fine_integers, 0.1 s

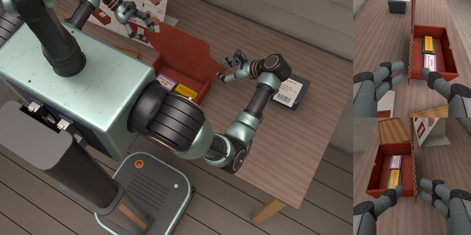R 482 -163 967, 2 77 -64, 100 -2 0, 26, tips 0 -22 146, 12 21 146, -12 21 146. L 485 173 968, 2 -77 -64, -100 -2 0, 27, tips 0 23 145, 12 -22 146, -12 -22 146. Base. Camera -146 -413 2030, 32 26 -91, 52 -85 -6
48195,-16260,96705,-17244,-16862,-8013,2621,0,-2232,14560,1151,2096,14640,-1152,2102,14643,48466,17254,96798,17237,-16859,8016,2714,0,2259,14530,1152,-2163,14636,-1152,-2166,14647,0,0,0

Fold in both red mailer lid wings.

48192,-16268,96710,-17245,-16863,-8011,2197,0,-1832,14560,1152,1696,14640,-1152,1702,14643,48473,17240,96796,17233,-16858,8015,2258,0,1859,14530,1151,-1763,14635,-1151,-1766,14647,1,-2,2
